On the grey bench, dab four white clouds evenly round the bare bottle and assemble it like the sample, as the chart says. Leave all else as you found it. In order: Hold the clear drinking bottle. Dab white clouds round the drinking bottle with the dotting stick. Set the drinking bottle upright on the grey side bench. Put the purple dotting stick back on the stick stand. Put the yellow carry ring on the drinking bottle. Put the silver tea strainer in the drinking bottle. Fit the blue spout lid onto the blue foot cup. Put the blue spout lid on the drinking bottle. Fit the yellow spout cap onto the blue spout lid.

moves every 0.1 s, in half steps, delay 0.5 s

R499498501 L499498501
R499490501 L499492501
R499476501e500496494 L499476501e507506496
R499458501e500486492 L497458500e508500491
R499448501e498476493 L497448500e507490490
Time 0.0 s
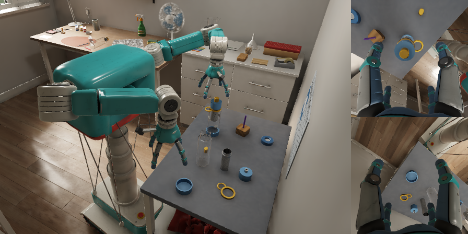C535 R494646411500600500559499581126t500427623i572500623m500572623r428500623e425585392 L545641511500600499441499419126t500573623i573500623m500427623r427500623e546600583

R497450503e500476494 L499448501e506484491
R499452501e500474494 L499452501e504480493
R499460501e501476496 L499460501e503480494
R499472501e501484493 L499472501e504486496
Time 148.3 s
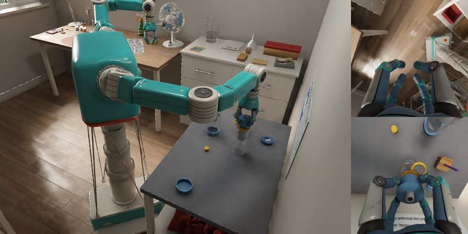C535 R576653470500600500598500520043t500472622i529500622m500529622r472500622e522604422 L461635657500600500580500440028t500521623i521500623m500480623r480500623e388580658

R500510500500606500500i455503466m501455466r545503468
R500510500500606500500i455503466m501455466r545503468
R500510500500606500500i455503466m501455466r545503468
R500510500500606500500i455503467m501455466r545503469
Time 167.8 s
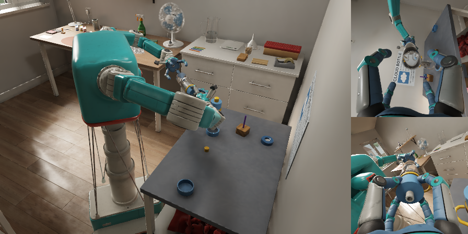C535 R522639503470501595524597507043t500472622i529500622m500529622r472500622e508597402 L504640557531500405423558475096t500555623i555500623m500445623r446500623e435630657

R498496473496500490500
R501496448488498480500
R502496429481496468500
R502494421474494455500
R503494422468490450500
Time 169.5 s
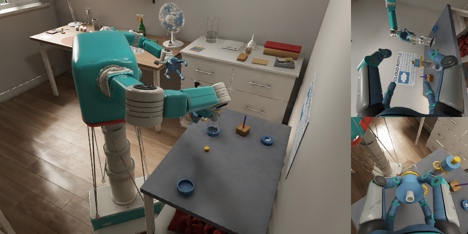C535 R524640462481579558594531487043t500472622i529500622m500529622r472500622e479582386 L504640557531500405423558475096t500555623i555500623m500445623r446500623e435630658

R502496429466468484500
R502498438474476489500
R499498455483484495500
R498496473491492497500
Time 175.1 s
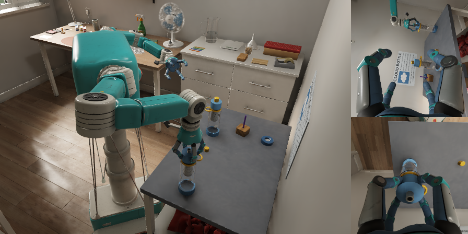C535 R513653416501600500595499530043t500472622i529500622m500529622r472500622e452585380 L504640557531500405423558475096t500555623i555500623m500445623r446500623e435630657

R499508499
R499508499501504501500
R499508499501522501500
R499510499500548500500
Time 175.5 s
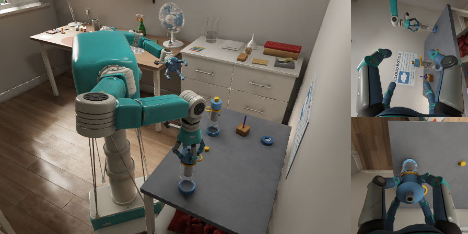C535 R513653416501600500595499530043t500472622i529500622m500529622r472500622e452585380 L504640558531500405423558475096t500555623i555500623m500445623r446500623e435630657

R499510501500574500500
R499508501500594500500e504500501
R500510500500604500500e506502500
R500510500500606500500e506500500
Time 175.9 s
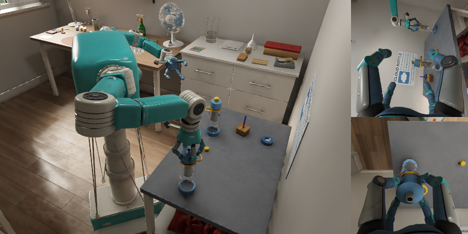C535 R513653416501600500598499519043t500472622i529500622m500529622r472500622e452585380 L504640558531500405423558475096t500555623i555500623m500445623r446500623e435630657

R500510500500606500500e507498501
R500510500500606500500e507498501
R500508500501606501500e507498501
R501510499500606500500e507496501
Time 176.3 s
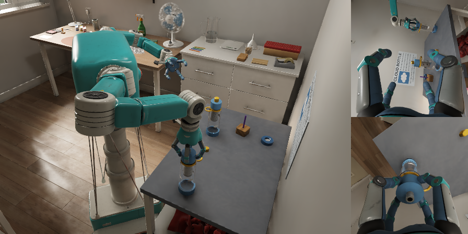C535 R513653416501600499592498462043t500472622i529500622m500529622r472500622e452585380 L504640558531500405423558475096t500555623i555500623m500445623r446500623e435630658

R501510499500606500500e507498501
R500508500500606500500e504496501
R501510499500606500500e507498501
R500510497499608501500e507498501
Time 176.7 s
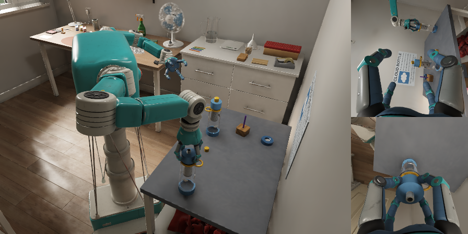C535 R513654416501600499540499408043t500472622i529500622m500529622r472500622e453584380 L504639558531500405423558475096t500555623i555500623m500445623r446500623e435630658

R500508497499608501500e506498500
R500508497499606501500e503496500
R500510497500606500500e504500501
R499508496500606500500
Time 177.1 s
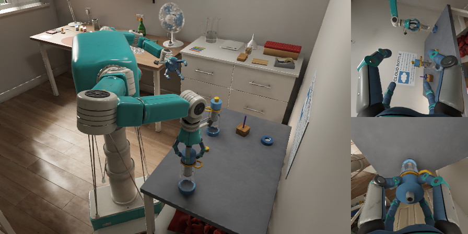C535 R513654417500600499465499406043t500472621i529500622m500529622r472500622e454584380 L504640558531500405423558475096t500555623i555500623m500445623r446500623e435630658

R499508496499606501500
R499510496499606501500
R499508496499606501500
R499508496501608501500e500502500
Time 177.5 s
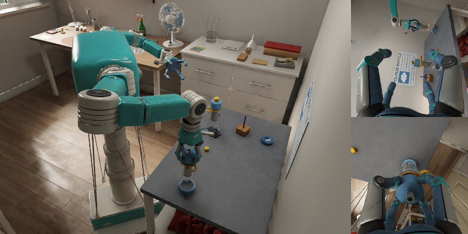C535 R513654417500600500409500458043t500472621i529500622m500529622r472500622e454583380 L504640558531500405423558475096t500555623i555500623m500445623r446500623e435630658

R499510496501608501500e499504499
R497508497499606501500
R497508497499606501500
R497508497500606503500
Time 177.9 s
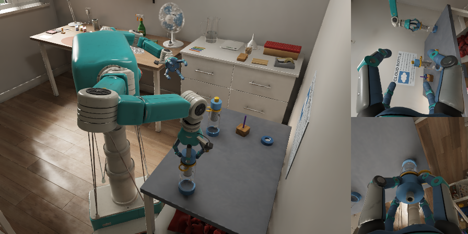C535 R513654416500600500405500532043t500472622i529500622m500529622r472500622e454582380 L504640558531500405423558475096t500555623i555500623m500445623r446500623e435630658

R497508497501606501500e500502500
R497508497500606500500e500504500
R497508497499608501500
R496508499500604503500
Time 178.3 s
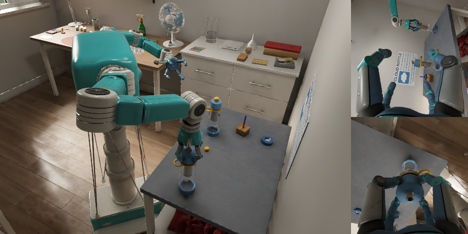C535 R513654416500600501464499593043t500472622i529500622m500529622r472500622e453582381 L504640558531500405423558475096t500555623i555500623m500445623r446500623e435630658

R497508500501588501500
R497508497500566500500e499502499
R497508497500536500500
R499508499501514501500
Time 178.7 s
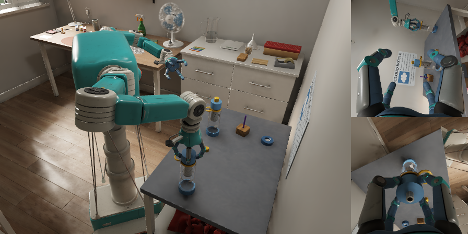C535 R513654416501600500539499592043t500472622i529500622m500529622r472500622e453582381 L504640558531500405423558475096t500555623i555500623m500445623r446500623e435630658

hold
hold
R499496499 L507494501
R497482500 L518486504500500503500
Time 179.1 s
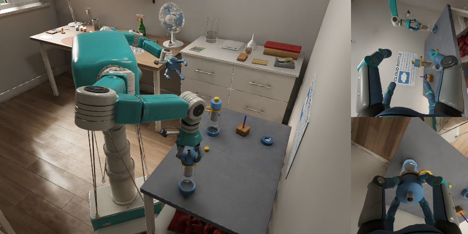C535 R513654416502600500571499570043t500472622i529500622m500529622r472500622e452582381 L504640558531500405423558475096t500555623i555500623m500445623r446500623e435630658

R502464507501492501500 L533474509499500507500
R506450520506478500500 L544466515496500513500
R516452541513456501500 L560456519493500518500
R526458559520436503500t500531482i456501469m499455467r545501466 L571450522492500523500
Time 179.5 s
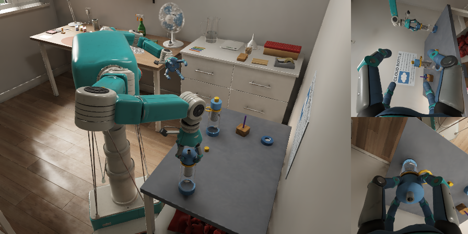C535 R513654416501600501572499570043t500472622i529500622m500529622r472500622e452582381 L504639558531500405423558475096t500555623i555500623m500445623r446500623e435630658

R529466567527420498500i456501469m499455467r545501466 L572448520492500526500
R528472566531412494500i456501469m499455467r545501466 L567452520493500524500
R525476563532408490500m499455467r545501466 L553458518495498517500
R524480559534408485500m499455467r545501466 L541466512496498510500
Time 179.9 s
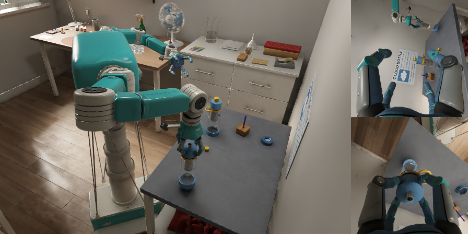C535 R514646421500600505559496581043t500472622i529500622m500529622r472500622e454582381 L514633561531500405418550473096t500555623i555500623m500445623r446500623e441624657

R522482555534412480500m499455467r545501466 L528478508497500506500
R521482551536414474500m499455467r545501466 L516486507
R518482548539414471500m499455467r545501466 L506492503
R518484548541416467500m499455467r545501466
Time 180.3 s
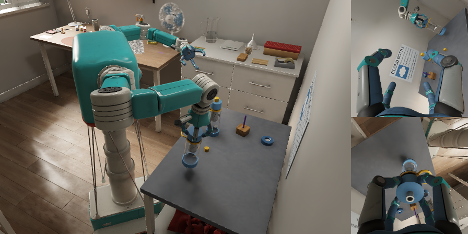C535 R520640435493597524500476597043t500472622i529500622m500529622r472500622e465581382 L528623565531500405411534471096t500555623i555500623m500445623r446500623e450616653

R518486548540418464500m499455467r545501466
R518486545542420460500m499455467r545501466
R518484545545424454500m499455467r545501466
R516484544545428451500m499455467r545501466
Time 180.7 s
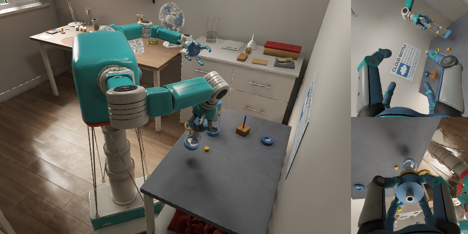C535 R525637447488590543438459567043t500472622i529500622m500529622r472500622e473581384 L533620566531500405410532471096t500555623i555500623m500445623r446500623e453614652

R516486544546432447500i456501469m499455467r545501466
R518486545547434443500i456501469m499455467r545501466e528498514
R518486545547438440500i456501469m499455467r545501466
R518484545550440437500i456501469m499455467r545501466
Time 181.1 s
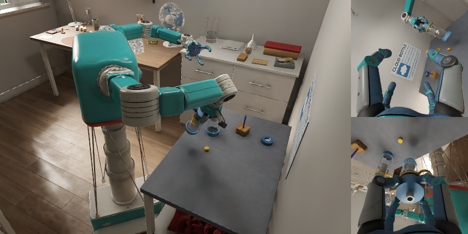C535 R530634459481576562403476500043t500472622i529500622m500529622r472500622e480582386 L533620566531500405410532471096t500555623i555500623m500445623r446500623e453614652

R516486546550444434500i456501469m499455467r545501466
R516486546551450433500i456501469m499455467r545501466
R518484548551454430500i456501469m499455467r545501466
R519484549551456427500i456501469m499455467r545501466
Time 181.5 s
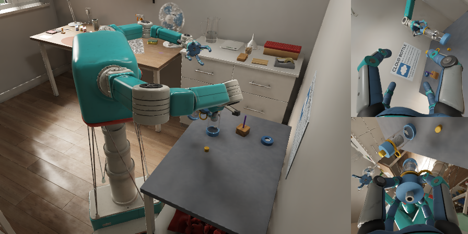C535 R534631469477561576415525454043t500472622i529500622m500529622r472500622e487582389 L533620566531500405410532471096t500555623i555500623m500445623r446500623e453614652

R519484552554462424500i456501469m499455467r545501466e540522522
R518484553554466424500i456501469m499455467r545501466
R519482558555472423500i456501469m499455467r545501466
R522482560555476423500i456501469m499455467r545501466
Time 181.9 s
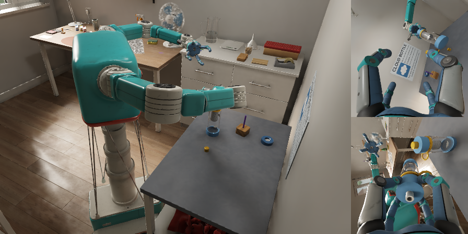C535 R537628478474546585453571447043t500472622i529500622m500529622r472500622e494585393 L533620566531500405410532471096t500555623i555500623m500445623r446500623e453614652

R525480566554482421500m499455467r545501466
R525480572553486423500m499455467r545501466e544552538
R524480570546492436500i456501468m499455467r545501466e543544545
R521480562535496450500i456501468m499455467r545501466
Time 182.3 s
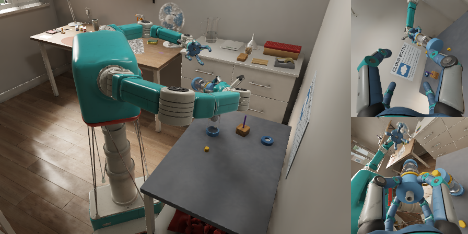C535 R542625491471526592512596476043t500472622i529500622m500529622r472500622e503591398 L533620566531500405410532471096t500555623i555500623m500445623r446500623e453614652

R515486542522498469500i456501468m499455467r545501466
R509486525514500483500i456501468m499455467r545501466
R500494511i456501468m499455467r545501466
R497494503i456501468m499455467r545501466
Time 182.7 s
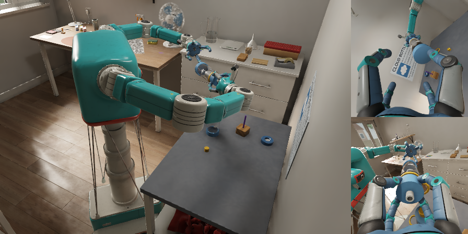C535 R548621505470507595562578513043t500472622i529500622m500529622r472500622e512601406 L533619566531500405410532471096t500555623i555500623m500445623r446500623e453613652

R497496500503500500500i456501468m499455467r545501466
Ri456501468m499455467r545501466
Ri456501468m499455467r545501466
Ri456501468m499455467r545501466
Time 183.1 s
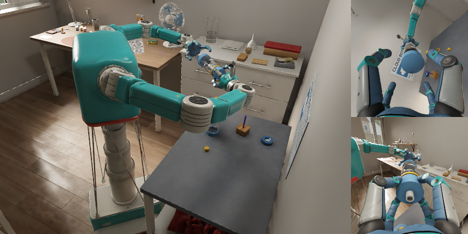C535 R550619512470502596573565521043t500472622i529500622m500529622r472500622e516605410 L533620566531500405410532471096t500555623i555500623m500445623r446500623e453614652

Ri456501468m499455467r545501466
Ri456501468m499455467r545501466
Ri456501468m499455467r545501466
Ri456501468m499455467r545501466
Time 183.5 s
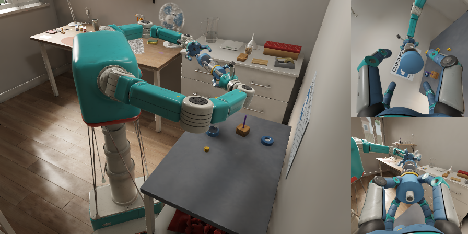C535 R550619512470501596573565522043t500472622i529500622m500529622r472500622e516606411 L533620566531500405410532471096t500555623i555500623m500445623r446500623e453614652

Ri456501468m499455467r545501466
Ri456501468m499455467r545501466
Ri456501468m499455467r545501466
Ri456501468m499455467r545501466
Ri456501468m499455467r545501466
Ri456501468m499455467r545501466
Ri456501468m499455467r545501466
Ri456501468m499455467r545501466
Ri456501468m499455467r545501466 L500498494t500498500i498500500m500502500r502500500
Ri456501468m499455467r545501466 L505500483t500491500i487500500m500512500r512500500
Ri456501468m499455467r545501466 L512504470t500496500i496500500m500503500r504500500
R497496497i456501468m499455467r545501466 L518504456t500494500i490500500m500510500r510500500
Ri456501468m499455467r545501466 L518502450t500485498i478500497m500522497r522500497
Ri456501468m499455467r545501466 L514500457t500502500i499500500m500502500r501500500
Ri456501468m499455467r545501466 L508498469t500506500i509500500m500492500r491500500
Ri456501468m499455466r545501466 L504494476t500509501i514500501m500486501r486500501
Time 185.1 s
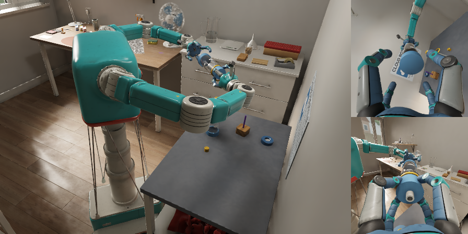C535 R550619512470501596573565522043t500472622i529500622m500529622r472500622e516606410 L534620564531499405410532471085t500550623i549500623m500451623r451500623e455614650

Ri456501468m499455467r545501466 L501496487t500503500i508500500m500492500r492500500
Ri456501468m499455467r545501466 Li503500500r497500500
Ri456501468m498455467r545501466
Ri456501468m498455466r545501466 Lr501500500
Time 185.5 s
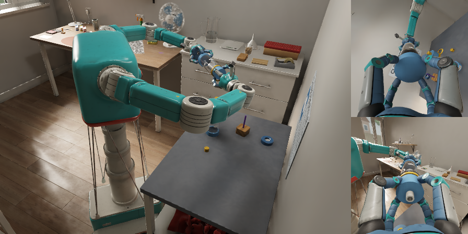C535 R550619512470501596573565522043t500472622i529500622m500529622r472500622e516606410 L538621554531500405410532471076t500547623i543500623m500458623r457500623e461615645

Ri456501468m498455466r545501466
Ri456501468m498455467r545501466
Ri456501468m498455467r545501466
Ri456501468m498455466r545501466
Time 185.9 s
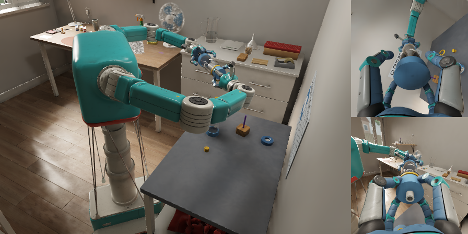C535 R550619512470501596573565522043t500472622i529500622m500529622r472500622e516606410 L538621553531500405410532471086t500550623i550500623m500450623r450500623e462615644

Ri456501468m498455466r545501466
Ri456501468m498455467r545501466
Ri456501468m498455467r545501466
Ri456501468m498455466r545501466
Ri456501468m498455466r545501466 Lt500496500i496500500m500504500r504500500
Ri456501468m498455467r545501466 Li495500500m500505500r505500500
Ri456501468m498455467r545501466 Lt500496500i495500500m500505500r505500500
Ri456501468m498455467r545501466 Lt500496500i495500500m500505500r505500500
Ri456501468m498455466r545501466 Lt500496500i495500500m500505500r505500500
Ri456501468m498455466r545501466 Lt500495500i495500500m500505500r505500500
Ri456501468m498455467r545501466 Lt500495500i495500500m500505500r505500500
Ri456501468m498455467r545501466 Lt500495500i495500500m500505500r505500500
Ri456501468m498455466r545501466 Lt500498500i495500500m500505500r501500500
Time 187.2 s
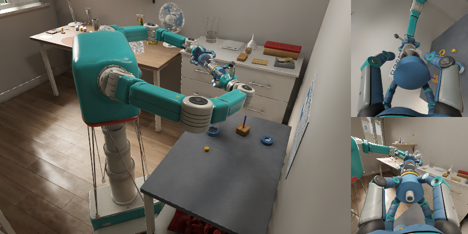C535 R550619512470501596573565522043t500472622i529500622m500529622r472500622e516606410 L538621553531500405410532471076t500545623i545500623m500455623r455500623e462615644

R497496500i456501468m498455466r545501466 Lt500501500i495500500m500505500
Ri456501468m498455466r545501466 Li495500500m500505500
Ri456501468m498455467r545501466 Lt500499500i499500500m500501500
Ri456501468m498455467r545501466 Lt500484496i481500494m500519494r522500494
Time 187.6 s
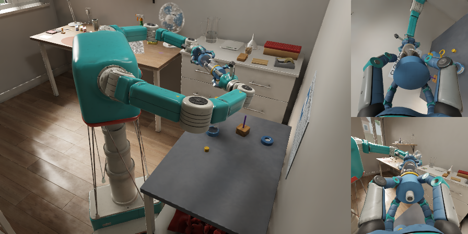C535 R550619512470501596573565522043t500472622i529500622m500529622r472500622e516606410 L538621553531500405410532471067t500540623i540500623m500460623r460500623e462615644

Ri456501468m498455466r545501466 L496496499t500470489i463500482m500537482r540500483
Ri456501468m498455466r545501466 Lt500462482i453500469m500548469r550500470
Ri456501468m498455466r545501466 Li454500470m500546470
Ri456501468m498455467r545501466 Li455500472m500545471
Ri456501468m498455467r545501466
Ri456501468m498455466r545501466
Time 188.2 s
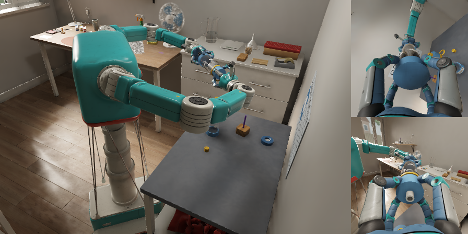C535 R550619512470501596573565522043t500472622i529500622m500529622r472500622e516606410 L538621553531500405410532471059t500539623i534500622m500466622r461500623e462615644

R499496499501500504500i456501468m498455466r545501466 L497498500500500497500
R499496499496500521500i456501468m498455466r545501466 L499498499505500480500
R499496499488500541500i456501468m498455467r545501466 L499496496514500457500
R499494499481500563500i456501468m498455467r545501466 L500496494522500435500
R497494500476500580500i456501468m498455467r545501466e503478506 L498496493526500419500
R497496500474500589500i456501468m498455467r545501466 L497498494528500410500e500536492
R496496501474500589500i456501468m498455467r545501466e504474510 L499498496528502408500
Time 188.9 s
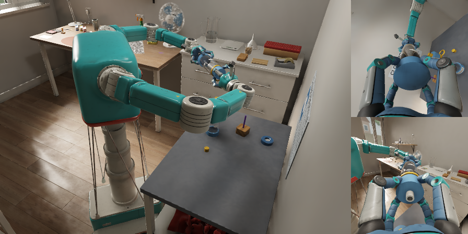C535 R550619512470501595569570521043t500472622i529500622m500529622r472500622e516605411 L538621553531499405412537471058t500538623i533500622m500467622r461500623e462616644

R496498501474500589500i456501468m498455467r545501466 L499500496528502408500
R499492501473500588500i456501468m498455466r545501466 L499494496527500409500
R496494501473498588500i456501468m498455466r545501466 L497496494528500410500i455501472m499545472r549501471
R496494501474498589500i456501468m498455466r545501466 L496496496530500409500i455501472m499545472r549501471
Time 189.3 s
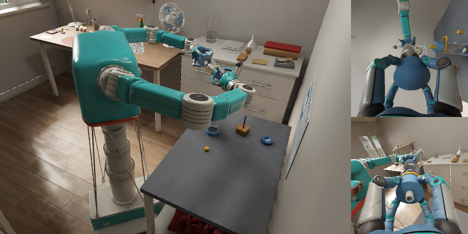C535 R550619512470502595530595508043t500472622i529500622m500529622r472500622e517601412 L539621552531500405439577480058t500538623i533500622m500467622r461500623e462621643

R496496501473498591500i456501468m498455466r545501466e506480514 L499498496530502409500i455501472m499545472r549501471
R496496501472498590500i456501468m498455466r545501466 L499498496530502409500i455501472m499545472r549501471
R496496501473498588500i456501468m498455466r545501466 L499496496530500409500i455501472m499545472r549501471
R494496503474498587500i456501468m498455466r545501466e506484514 L497496497530500412500i455501472m498545472r549501472
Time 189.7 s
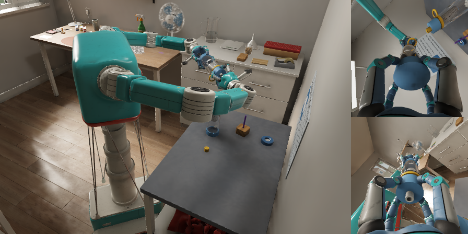C535 R551619512470501595466593488043t500472622i529500622m500529622r472500622e517597413 L539621552531499405501600499058t500538623i533500622m500467622r462500622e461629641

R494496503478498574500i455501468m498455466r545501466 L497498497524502426500i455501472m498545472r549501472
R494496503482498555500i455501468m498455466r545501466 L500498497519502443500i455502472m498545472r549502472
R496498501489496534500i455501468m498455466r545501466 L500498497514500466500i455502472m498545472r549502472
Ri455501468m498455466r545501466 Li455502471m498545472r549502471
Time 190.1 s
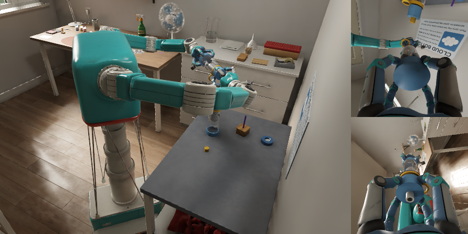C535 R551619512469500595413541472043t500472622i529500622m500529622r472500622e518593415 L539621552531499405569569522058t500538623i533500622m500467622r462500622e461636638

Rt500531483i455501468m498454466 Li455502471m498546471r549502471
R493496502t500529484i454501467m498453464r543501467 Li455502471m498546471r549502471
Ri454501467m499453464r543501467 Li455502471m498546471r549502471
Ri454501467m499453464r543501467 Lt500471489i463502481m498537481r540502482
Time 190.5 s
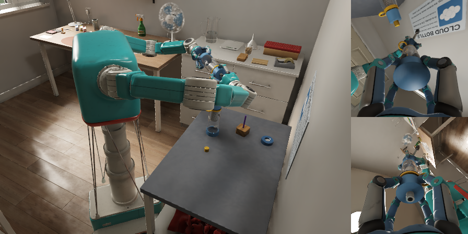C535 R551619512469500595405504469044t500472622i529500622m500530622r472500622e518591417 L539621552531498405589537528058t500538622i533500622m500466622r461500622e461639636

Ri454501467m499453464r543501467 Lt500490498i486501496m499514496r516501497
Ri454501467m499453464r543501467 Lt500501500i501500500m500500501r500500501
Ri454501467m499453465r543501468 Lt500502500i502500500m500499500r498500500
Ri454501467m499454465r543501467 Lt500503500i502500500m500498500r497500500
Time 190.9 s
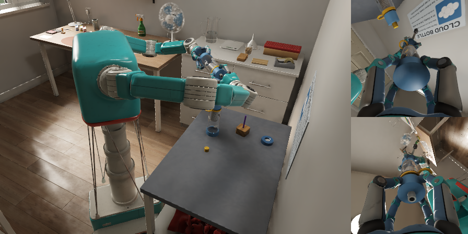C535 R551619512468500595405503468043t500474621i531500622m500531623r474500622e518591417 L539621551531499405589536528058t500538622i533500622m500466622r461500622e461639636

Ri454502467m499454465r543502468 L497494497t500503500i502500500m500497500r496500500
Ri454502466m499454464r543502467 Lt500512500i515500500m500484500r488500500
Ri454502466m499454464r543502467 Lt500512500i520500499m500483500r488500500
Ri454502467m499454464r543502467 Lt500509500i519500499m500487500
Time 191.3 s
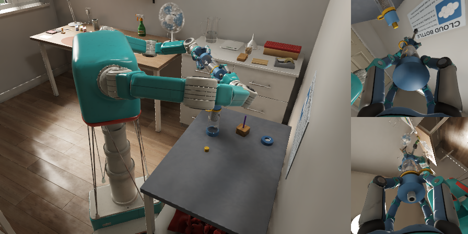C535 R551619512468500595405501468043t500474621i531500622m500531623r474500622e518591417 L539621552531499405589534529062t500539623i536500623m500464623r461500623e461639636

Ri454502467r543502467 Li507500500
Ri454502467r543502467 Li499500500r498500500
Ri454502467r543502467
Ri454502467r543502467
